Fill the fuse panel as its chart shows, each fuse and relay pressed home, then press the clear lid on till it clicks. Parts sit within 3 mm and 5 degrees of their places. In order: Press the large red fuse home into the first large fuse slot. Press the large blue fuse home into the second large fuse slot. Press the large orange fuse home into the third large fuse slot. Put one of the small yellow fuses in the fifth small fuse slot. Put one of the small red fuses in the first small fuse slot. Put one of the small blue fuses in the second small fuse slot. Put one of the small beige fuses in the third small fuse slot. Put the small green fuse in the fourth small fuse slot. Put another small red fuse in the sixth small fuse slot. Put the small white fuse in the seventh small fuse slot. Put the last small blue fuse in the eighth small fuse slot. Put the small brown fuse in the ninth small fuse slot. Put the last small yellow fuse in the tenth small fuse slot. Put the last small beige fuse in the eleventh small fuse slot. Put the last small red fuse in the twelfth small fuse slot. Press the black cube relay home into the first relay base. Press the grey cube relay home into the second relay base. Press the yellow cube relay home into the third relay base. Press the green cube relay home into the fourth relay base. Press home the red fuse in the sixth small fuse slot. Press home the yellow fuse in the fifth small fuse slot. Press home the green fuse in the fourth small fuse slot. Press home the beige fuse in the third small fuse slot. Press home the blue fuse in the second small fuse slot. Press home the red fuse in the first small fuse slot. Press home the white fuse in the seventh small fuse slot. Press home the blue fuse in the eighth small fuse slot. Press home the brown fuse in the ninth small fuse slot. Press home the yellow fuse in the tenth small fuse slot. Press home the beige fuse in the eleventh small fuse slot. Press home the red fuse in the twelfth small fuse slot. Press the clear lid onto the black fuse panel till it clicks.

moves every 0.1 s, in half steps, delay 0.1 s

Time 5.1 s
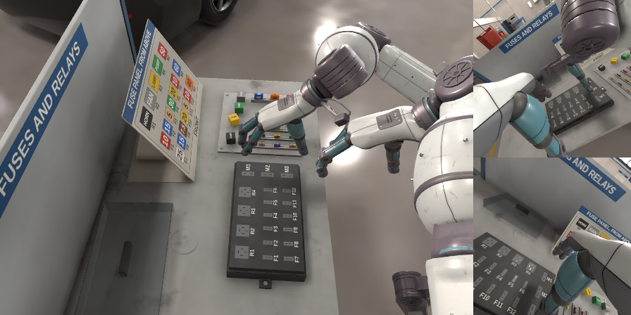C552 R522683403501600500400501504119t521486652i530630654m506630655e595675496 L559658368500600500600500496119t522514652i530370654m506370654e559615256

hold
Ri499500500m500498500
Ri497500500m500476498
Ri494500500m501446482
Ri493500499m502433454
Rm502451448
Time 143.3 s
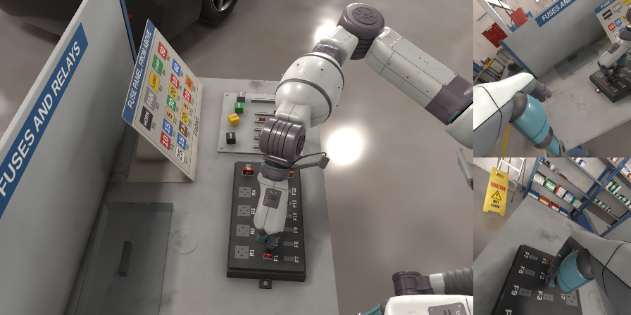C552 R518713358499600497470497405000t521549653i525569655m509556578e580654482 L556658286500600500600500496119t522514652i530370654m506370654e609651183

hold
Rt501504499i500496499
Rt500499500i500499500
Ri500501500
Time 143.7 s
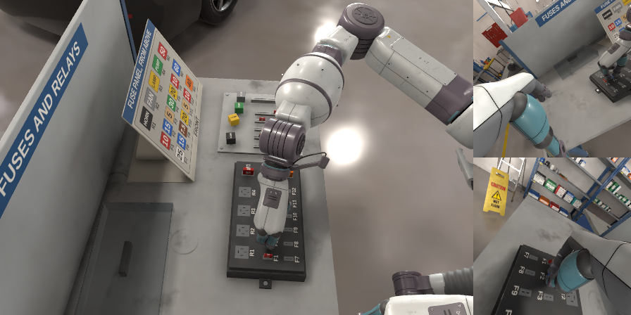C552 R518713358499600497470497405000t521549653i525570655m509556578e580654482 L556658286500600500600500496119t522514652i530370654m506370654e609651183

Rt500499500
Ri500501500
Rt500499500i500501500
Rt500496500i499504500
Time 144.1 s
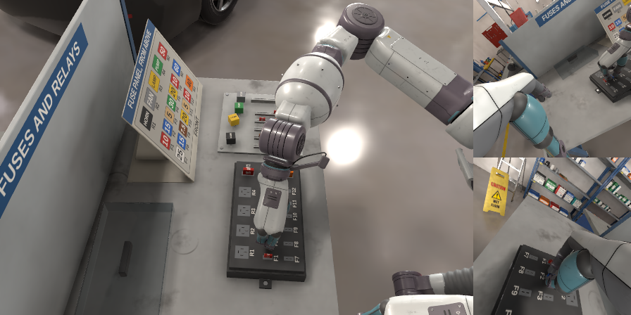C552 R518713358499600497470497405000t521547653i525571655m509556578e580654482 L556658286500600500600500496119t522514652i530370654m506370654e609651183

hold
Rt500496500m500500502
Ri500501500m500496505
R500492500t501498500m500500507
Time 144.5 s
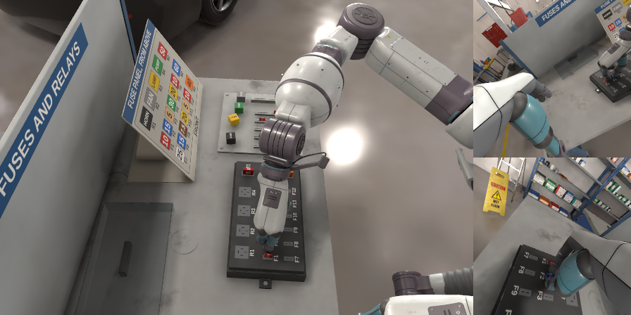C552 R518713358499600497470497405002t520543653i524575655m509555580e580654482 L556658286500600500600500496119t522514652i530370654m506370654e609651183

R500480500m500500505e504486501
R501464506m500501509e509482504
R506456519500502500500e519482513
R510458539498504500500m500500506e534490528
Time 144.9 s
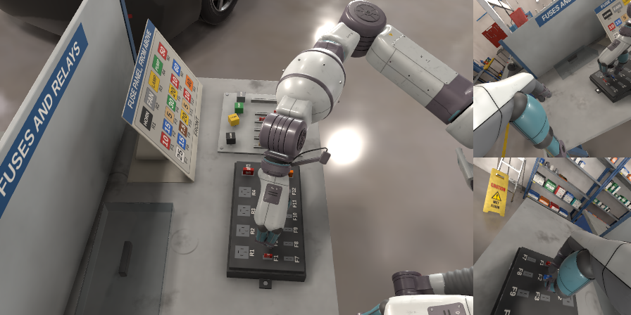C552 R518707359498600497470497405002t521542653i524575655m509554590e582651483 L556658286500600500600500496119t522514652i530370654m506370654e609651183

R514474558498504500500e547502542
R518488578498506498500e559514551
R521496594498508498500e576522562
R525500605498508500500e586526564
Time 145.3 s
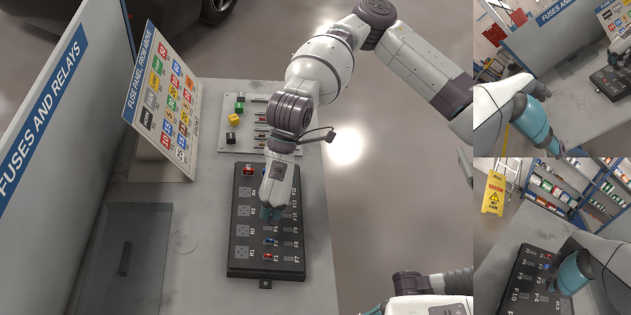C552 R522703373498600495466495406003t521542653i524575655m509554592e594653493 L556658286500600500600500496119t522514652i530370654m506370654e609651183

R526500611498508500500e594530565
R527498613498508500500e598530560
R527500613498508500500e598532554
R527502613498508500500e596528544
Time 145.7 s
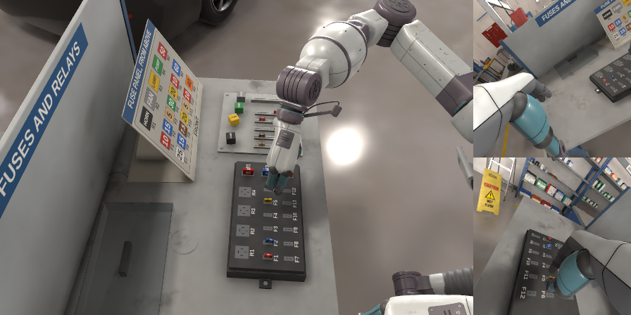C552 R528703396496600493460493408003t521542653i524575655m509554592e614659505 L556658286500600500600500496119t522514652i530370654m506370654e610651183

R526502611500510498500
R525500613500510498500
R525498613498508500500
R527500613498508500500
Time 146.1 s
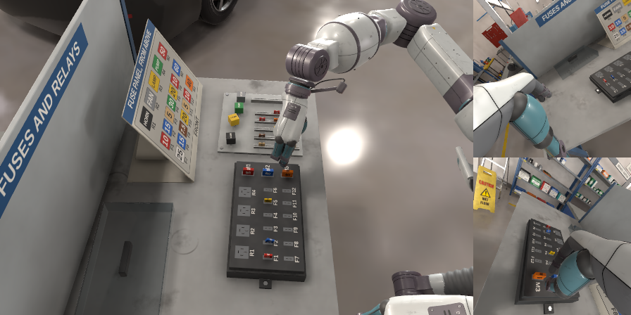C552 R533703418496600492455491411003t521542653i524575655m509554592e634666513 L556658286500600500600500496119t522514652i530370654m506370654e609651183

R526500611500508500500
R522508600500508500500
R518526582500508500500
R511538557
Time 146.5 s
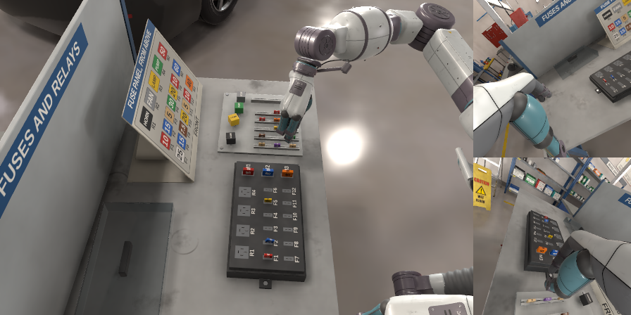C552 R538704437494599491451489414003t521542653i524575655m509554592e647671515 L556658286500600500600500496119t522514652i530370654m506370654e609651183

R506542531
R502532512
hold
R500504498
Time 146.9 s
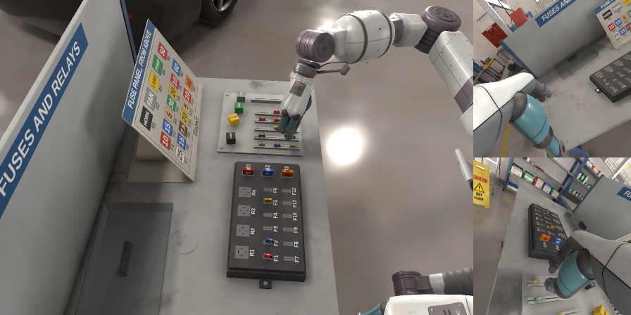C552 R539712443494599491449490414003t521542653i524575655m509554593e654673516 L556658286500600500600500496119t522514652i530370654m506370654e609651183

hold
R500500500
R500500500
R504504499500494500500
R507510496500486500500
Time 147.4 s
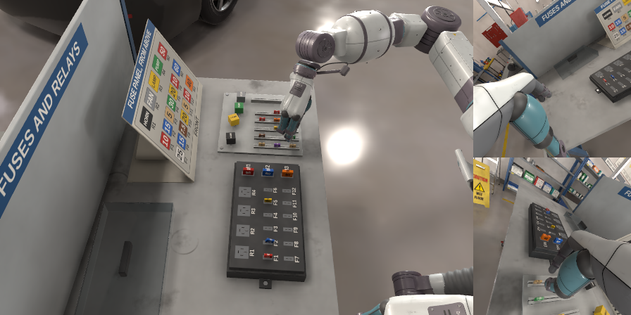C552 R539712442494599491450490414003t521542653i524575655m509554592e653673516 L556658286500600500600500496119t522514652i530370654m506370654e609651183

R509516496500478498500
R511522496500474498500
R511526496500476498500
R511530496500480500500e492496502
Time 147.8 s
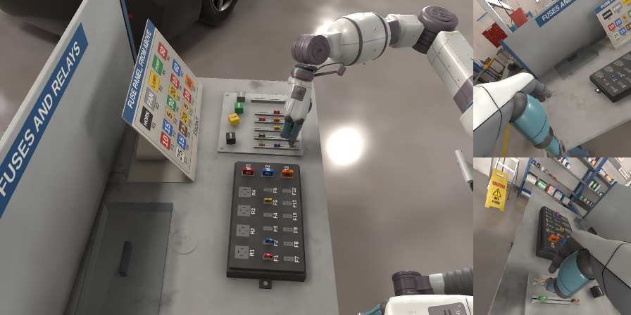C552 R541715442496599491463490408003t521542653i524575655m509554592e651673516 L556658286500600500600500496119t522514652i530370654m506370654e609651183

R508530498500486500500e494496501
R504528499e498498502
R500520500
hold
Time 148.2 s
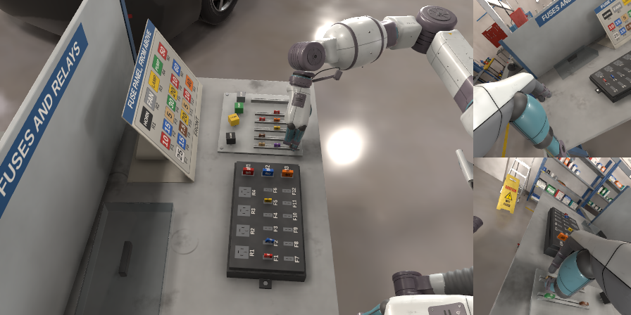C552 R543721441497599490471490405003t521542653i524575655m509554593e650673516 L556658286500600500600500496119t522514652i530370654m506370654e609651183

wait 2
Rt500501500i500499500
Rt500504500i500496500
hold
Rt500504500i500495500
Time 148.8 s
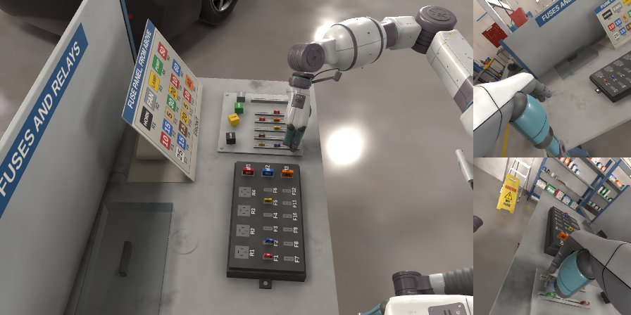C552 R542721441497599490471490405001t521543653i524574655m509554592e650673516 L556658286500600500600500496119t522514652i530370654m506370654e609651183

Rt500504500i501495500
Ri501495500
Rt500499500i500498500
Rt500503499i500496499m500500499
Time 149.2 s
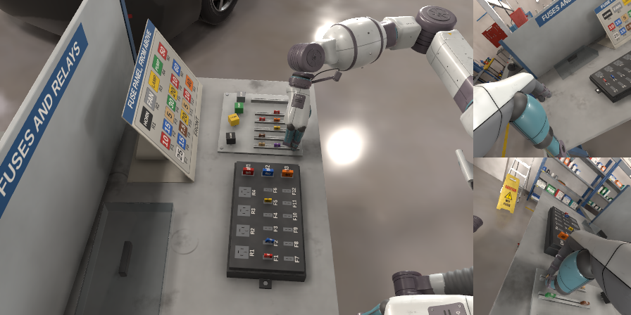C552 R542721441497599490471490405000t521546653i525569655m509554593e650673516 L556658286500600500600500496119t522514652i530370654m506370654e609651183

Rt501507497i501493497m500500496
Rt501510497i501492497
Rm500500496
Ri501492497m500500496
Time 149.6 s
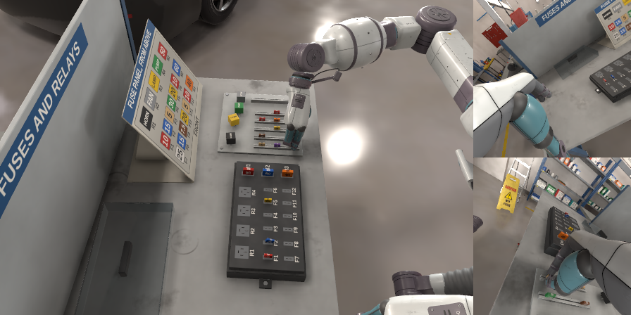C552 R542721441497599490471490405000t522547653i525568655m509554589e650673516 L556658286500600500600500496119t522514652i530370654m506370654e609651183

Rm500500496
Rm500500496
Rm500500496
hold
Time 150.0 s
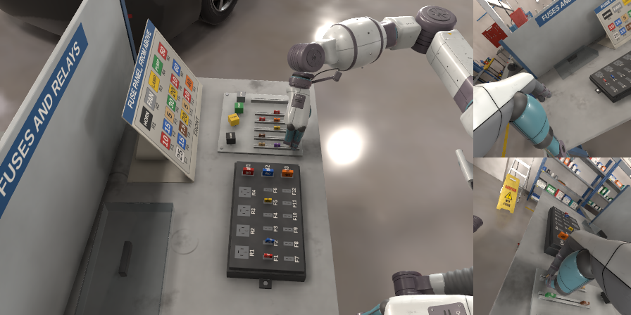C552 R542721441497599490471490405000t521547653i525568655m509554585e650673516 L556658286500600500600500496119t522514652i530370654m506370654e609651183

R500494500m500500496
R500484500
R500466500
R500448500m500501499
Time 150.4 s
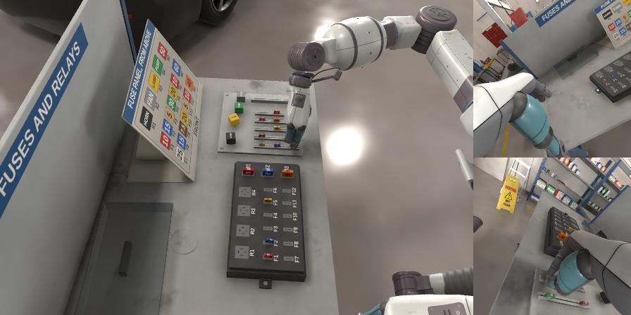C552 R542719441497599490470490405000t521547653i525568655m509555580e650673516 L556658286500600500600500496119t522514652i530370654m506370654e609651183

R496434493
R492424479
R485434454
R477458427e447472490 Le500500500
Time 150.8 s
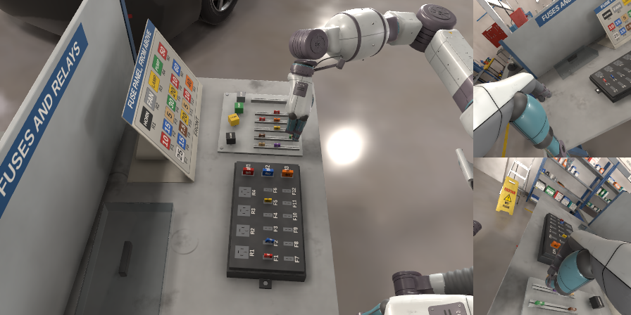C552 R541706439496599490471490405000t521547653i525568655m509555579e646670515 L556658286500600500600500496119t522514652i530370654m506370654e609651183

R471482406
R467494394
R466500391
R466500391e417472474
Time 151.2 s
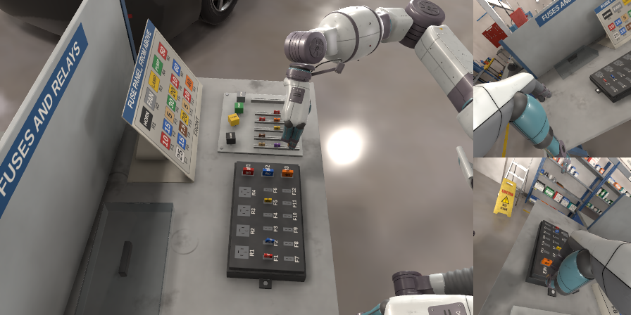C552 R535702420497600491471490405000t521547653i525568655m509556579e630665512 L556658286500600500600500496119t522514652i530370654m506370654e609651183

R466500391e416470470
R466500389e416470466
R466502389e413474460
R466502391e413470454
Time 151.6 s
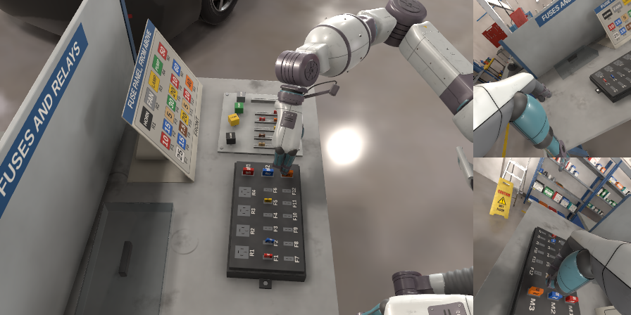C552 R528702398498600491471491405000t521547653i525568655m509556579e612658504 L556658286500600500600500496119t522514652i530370654m506370654e609651183

R467500394e417470451
R470502402e423476450
R473502416e437484458
R478508431e447486462
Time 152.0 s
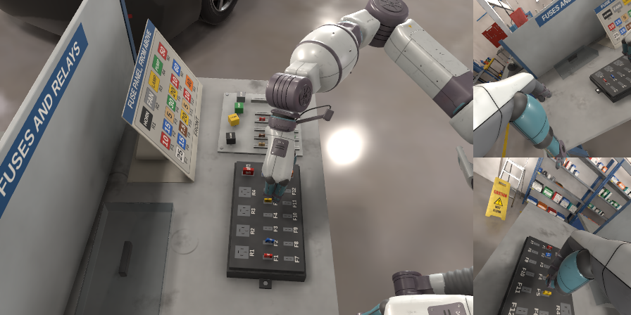C552 R522702380498600491471491405000t521547653i525568655m509556579e599654497 L556658286500600500600500496119t522514652i530370654m506370654e609651183

R484516448
R489532465
R495542483
R496536493
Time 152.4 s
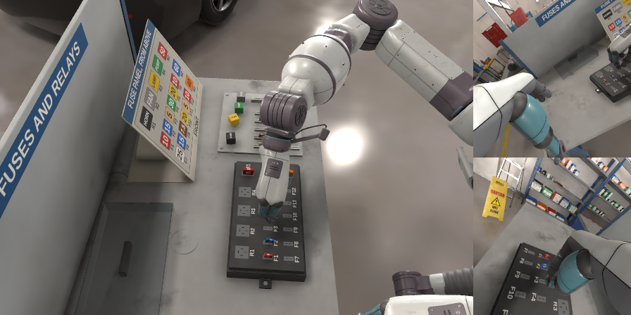C552 R519706368498600491471490405000t521547653i525568655m509556579e589653490 L556658286500600500600500496119t522514652i530370654m506370654e609651183

R500522500
R500510500
hold
R500500500
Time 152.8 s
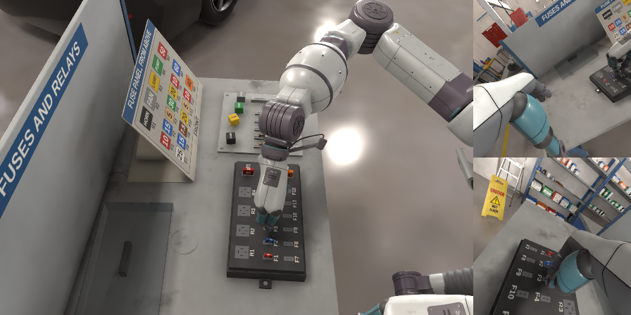C552 R518711367497599490470490405000t521547653i525568655m509556579e589655490 L556658286500600500600500496119t522514652i530370654m506370654e609651183

Rt502509498
hold
R502504500
R502506500
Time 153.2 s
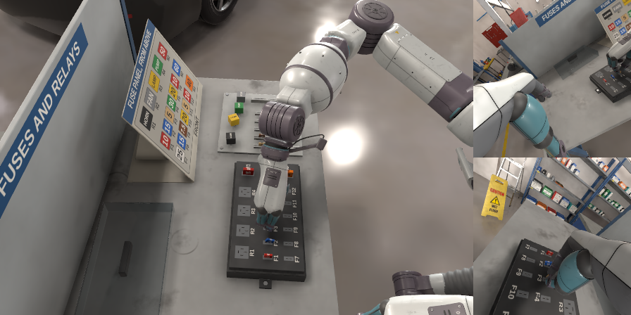C552 R518710367497599490470490405000t522548653i525568655m509556579e589655490 L556658286500600500600500496119t522514652i530370654m506370654e609651183

R502510500
R500510500
R500508500
R500506500
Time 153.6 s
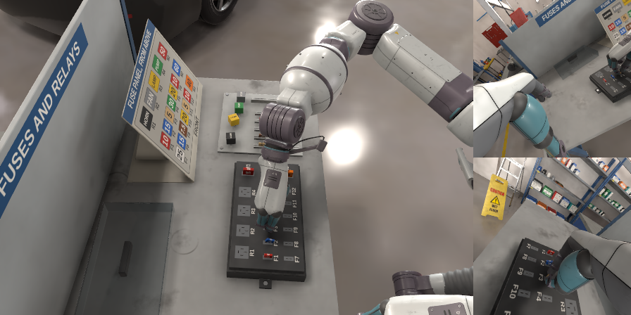C552 R519712367497599490470490405000t522548653i525568655m509556579e589656490 L556658286500600500600500496119t522514652i530370654m506370654e609651183

hold
hold
Rt503510497i502489497
Rt503516494i503483494
R500506500502500500500t503517493i503482493
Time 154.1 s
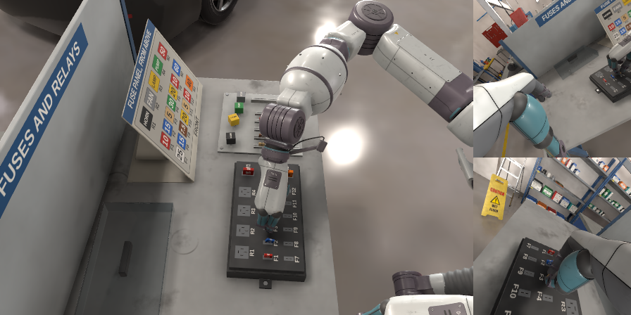C552 R519712367497599490470490405000t522548653i525568655m509556579e589656490 L556658286500600500600500496119t522514652i530370654m506370654e609651183

R498506498504500499500t503518493i503482493
R498508498506500499500
R498508500508500498500
R498510500508500498500e492484489
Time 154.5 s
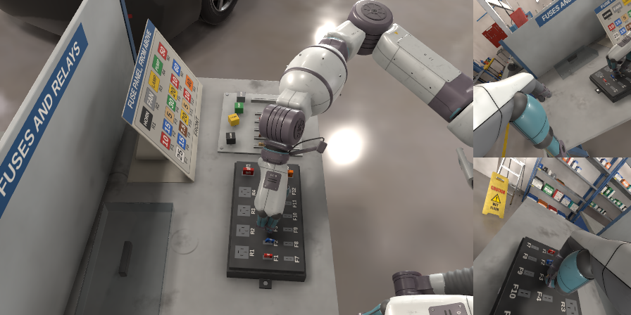C552 R519712367497600493470492405000t521548652i525567655m509556579e588655489 L556658286500600500600500496119t522514652i530370654m506370654e609651183

R498510500507500496500
hold
hold
hold
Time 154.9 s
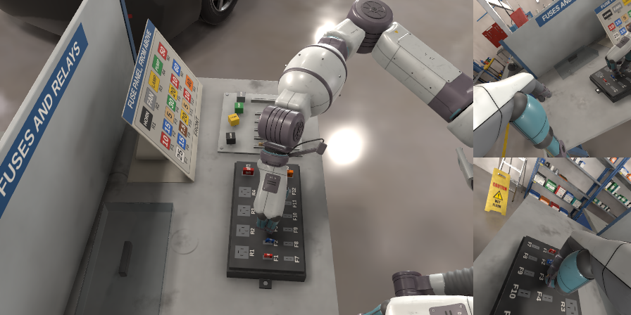C552 R518713367499600496470496405000t521548652i525567655m509556579e587652487 L556658286500600500600500496119t522514652i530370654m506370654e609651183

hold
R498510502
Rt505525490i505474489
Rt505527489i505473488
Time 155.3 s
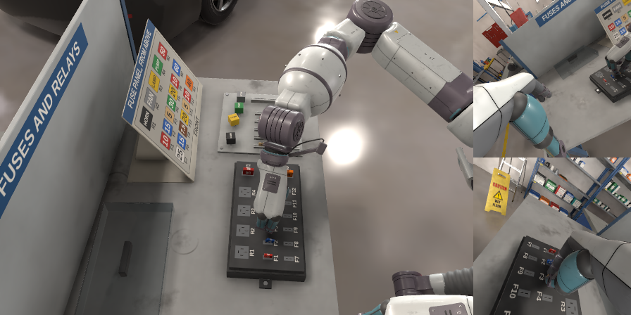C552 R519713367499600496470496405000t521549652i525567655m509556579e587652487 L556658286500600500600500496119t522514652i530370654m506370654e609651183

R499514504
R499522504i505472487
R499526504
hold
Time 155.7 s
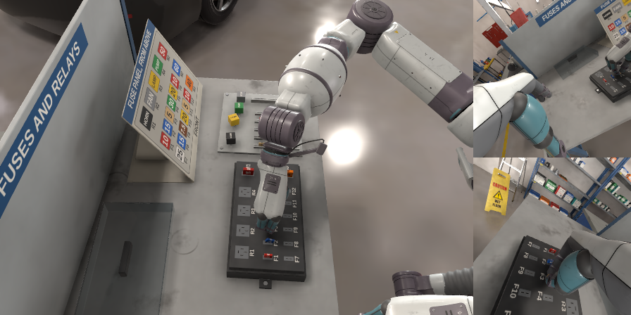C552 R519713367499600496470496405000t522549652i525567655m509556579e587653487 L557658286500600500600500496119t522514652i530370654m506370654e609651183

Rt503527489
hold
hold
R498512502
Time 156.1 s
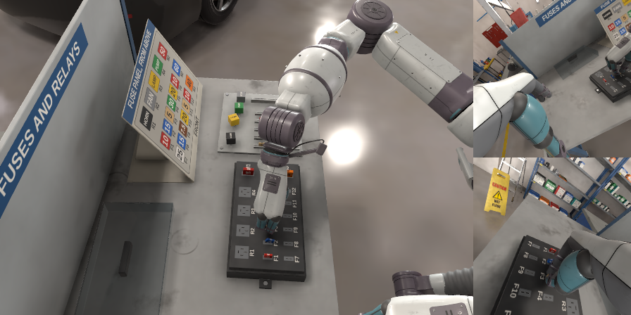C552 R519713367499600496470496405000t522549652i526567655m509556579e587653488 L557658286500600500600500496119t522514652i530370654m506370654e609651183

R498504502502500500500
R498502502
hold
hold
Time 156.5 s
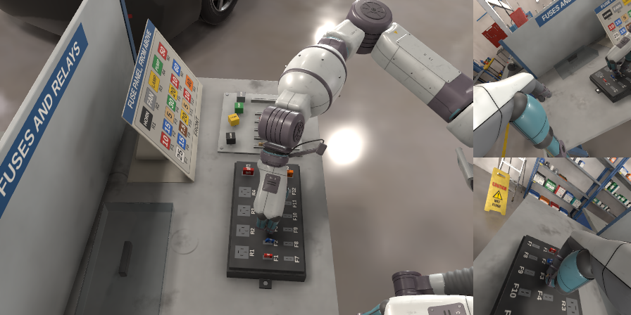C552 R519713367499600496470496405000t522549652i526567655m509556579e587653488 L556658286500600500600500496119t522514652i530370654m506370654e609651183

Rt503520492i503478490
Rt501507498i501492498
Rt500499500i501500500
Ri501500500
Rt500499500i500500499
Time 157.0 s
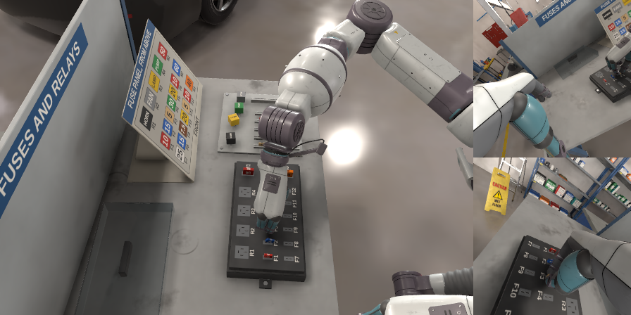C552 R519713367499600497470496405000t521547653i526569656m509556579e587653488 L556658286500600500600500496119t522514652i530370654m506370654e609651183

Ri500501500
Rt500498500i500503500
Rt500494500i499506500m500499504
Rt500493500i498506499m500499508
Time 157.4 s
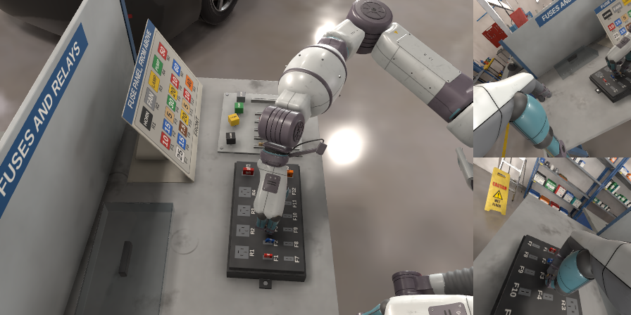C552 R519713367499600497470496405000t521547653i526570655m509556579e587653488 L556658286500600500600500496119t522514652i530370654m506370654e609651183

Rt500493500i498506499m500498509
R500500500t500494501i498503500m500500508
R500488500t500494501i499500500m500500503
R500476502i500498501m500500503
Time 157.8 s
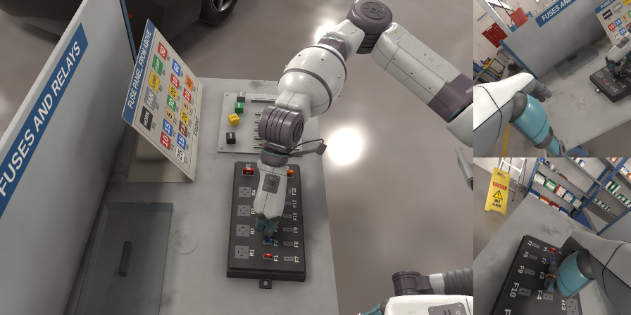C552 R518713367499600497470497405004t521541652i524577654m509554589e587653488 L556658286500600500600500496119t522514652i530370654m506370654e609651183

R502458510500502500500t500501500m499500503e514482507
R504452522t500503500e524482516
R511460543498504500500t500504500e538492527
R515478564498506500500e553506540
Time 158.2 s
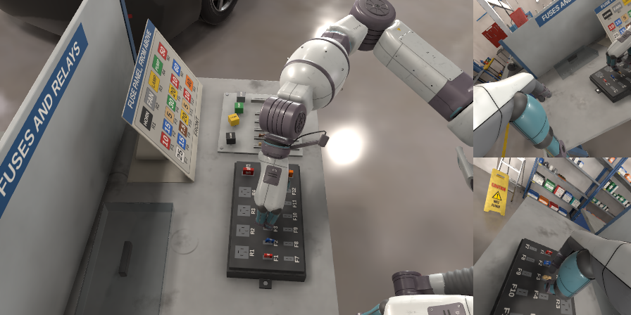C552 R519706369499600497469496405005t521539653i524575655m508554592e589650489 L556658286500600500600500496119t522514652i530370654m506370654e609651183

R521492586498510500500e572516553
R524496601498510500500e585524559
R526500609498510500500e594534561
R527500613498512500500e594534553
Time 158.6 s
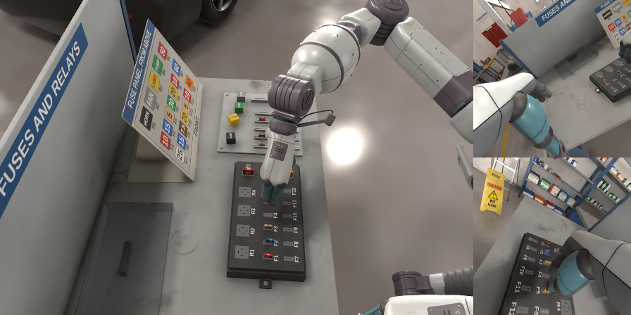C552 R523703388497600495463494407003t521541653i524575655m508554593e608655502 L556658286500600500600500496119t522514652i530370654m506370654e609651183

R529502613498512498500e597530548
R527500613498512498500
R527498613498510500500
R527500613500512500500
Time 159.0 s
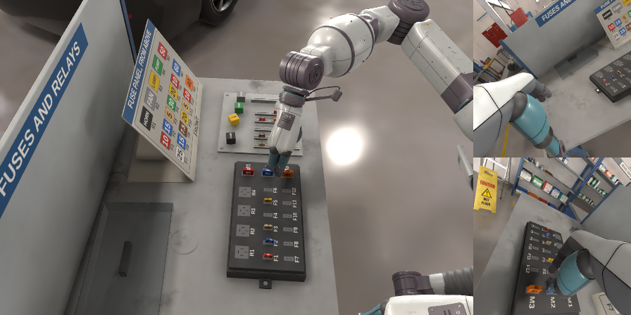C552 R529703410497600493456492411003t521541653i524575655m508554593e628662511 L556658286500600500600500496119t522514652i530370654m506370654e609651183

R527500613500512500500
R527500613498512500500
R527500613498510500500
R526504609498510500500
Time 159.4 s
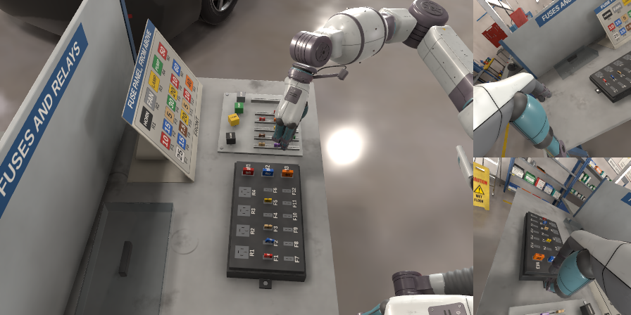C552 R534703430495600492450491414003t521541653i524575655m508554593e642668514 L556658286500600500600500496119t522514652i530370654m506370654e609651183

R523518593500510500500
R516532572500508500500
R509540543
R504538520
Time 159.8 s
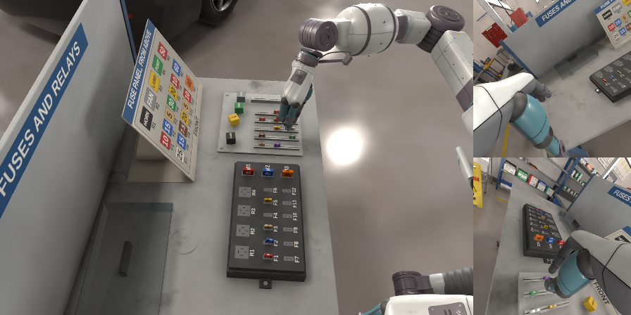C552 R539706449493599491444489418003t521541653i524575655m508554593e657673516 L556658286500600500600500496119t522514652i530370654m506370654e609651183

R501524504
R500510500
hold
hold
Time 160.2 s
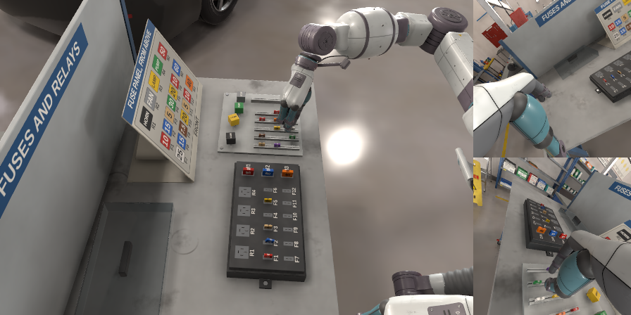C552 R540711452494599491444489418003t521541653i524575655m508554593e659674516 L556658286500600500600500496119t522514652i530370654m506370654e609651183

R502504500500494500500
R505510497500484500500
R509516496500474500500
R511520494502468498500
